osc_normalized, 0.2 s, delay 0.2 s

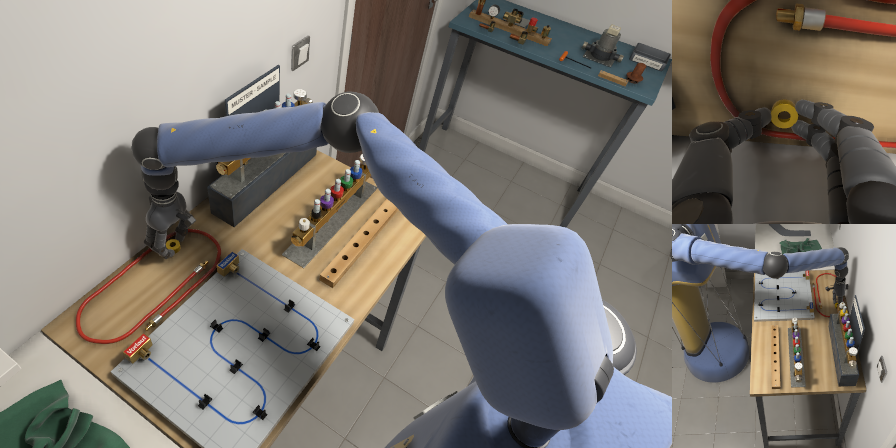R 955 -22 26, 6 1 -100, -29 96 0, 28, tips 0 -28 177, 15 24 178, -15 22 179. Camera 85 301 1118, 45 -49 -75, -67 -74 9

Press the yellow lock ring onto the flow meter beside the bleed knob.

[0.000, 0.005, 0.009, 0.000, 0.000, 0.000, 0.87, 0.000, -0.026, 0.022, 0.000, 0.012, 0.016, 0.000, 0.016, 0.014]
